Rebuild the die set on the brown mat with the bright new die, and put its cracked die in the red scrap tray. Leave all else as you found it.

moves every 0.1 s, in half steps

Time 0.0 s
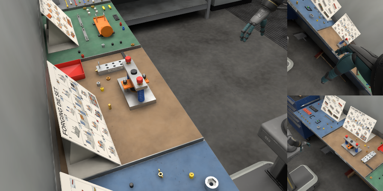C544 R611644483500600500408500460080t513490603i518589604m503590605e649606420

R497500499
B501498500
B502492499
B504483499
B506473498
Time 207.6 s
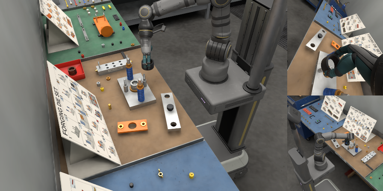C544 R495669478500600500481500402050t513505605i520568606m506569605e572605500

R399570463500548500500e425530387
R433596478498532501500
R465596492499518503500
R486572498
R496542502
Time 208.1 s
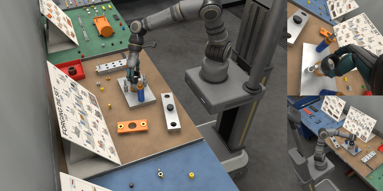C544 R481684473500600500459500409050t513505605i520568606m506569605e560610484

R499518503500502500500
hold
hold
hold
hold
R501502502
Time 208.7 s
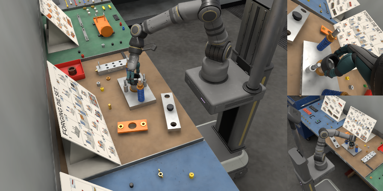C544 R481687473500600500458500409050t513505605i520568606m506569605e560610483

R501504502
R501508502
R500510500
R500512500
R500512500
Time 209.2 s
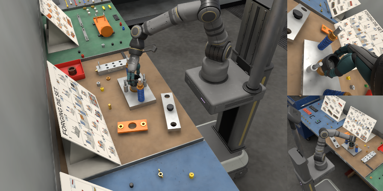C544 R481689473500600500458500409050t513505605i520568606m506569605e559611483

R500512500
R501512502
R501512502
R501512502
R498512501
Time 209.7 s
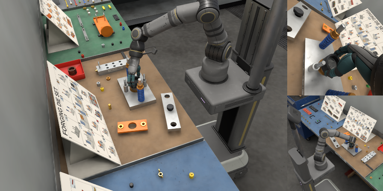C544 R481692473500600500458500409050t513505605i520568606m506569605e558611482

R498512501t500522497i499488498
R498512501
R500512500
R501512502
R501512502
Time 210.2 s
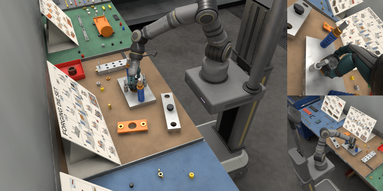C544 R481695473500600500458500409050t512505604i520567605m506569605e557612481

R499512503
R499510503
R498508501
hold
hold
R498498501
Rt502522498
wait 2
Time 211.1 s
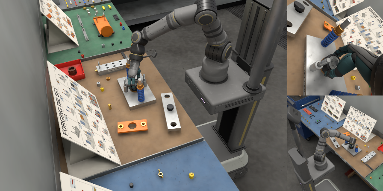C544 R481696473500600500458500409050t512505604i520567605m506568605e556612481

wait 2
R500500500t502519498i499491499m499491498
Rt501508500i499496500m500496500
Rt500499500i500501500m500501500
Rt500499500i500501500
Rt500499500i500502500m500502500
R501496502t500498500i500502500m500502500
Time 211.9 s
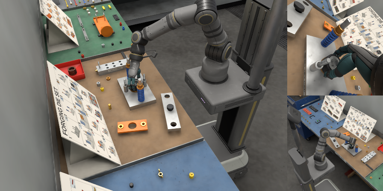C544 R481696473500600500458500409055t512502604i520569605m506571605e556612481

R501474502t500496500i500505500m500505500
R499446498t500492500i500512500m500511500
R499410487t500495500
R498388468500498500500t500501500i500504500m500503500
R498388430500484500500i499500500m500500499
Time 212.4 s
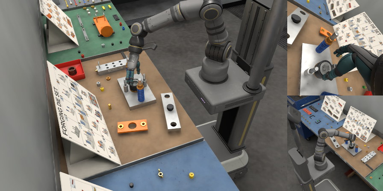C544 R481682470500600500458500409070t512497605i520580606m506580606e561609484

R497406393500470500500m500499500
R495442361500458500500e482522451
R496472343500454500500e466536432
R496492334500454500500
R496504334500454500500
